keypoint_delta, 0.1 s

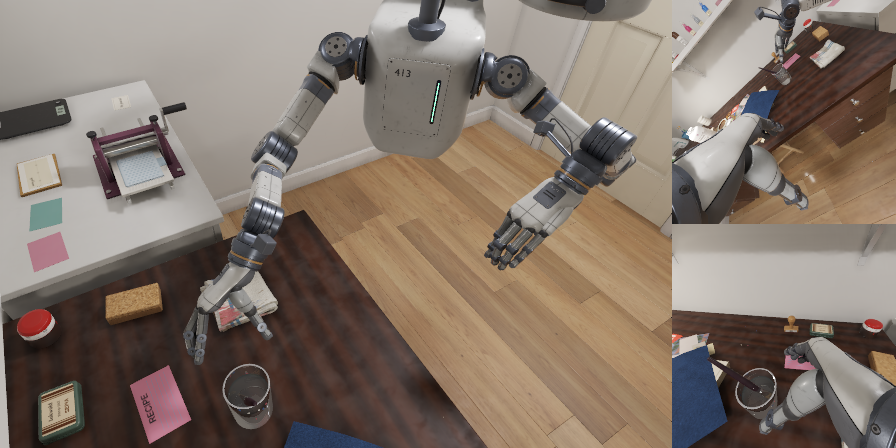R -169 677 383, 23 80 -56, -93 0 -37, 96, tips 15 -12 123, 21 106 124, 4 106 125, -12 107 122, -28 104 102. L 336 590 544, 1 100 0, 87 -1 49, 96, tips 15 12 123, 21 -106 124, 4 -106 125, -13 -107 122, -28 -104 102. Camera 826, 1 71 71, 100 -1 0

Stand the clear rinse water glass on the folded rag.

R513507473504491487503491489t500500500i500500500m500500500r500499501l500500500 L500500500
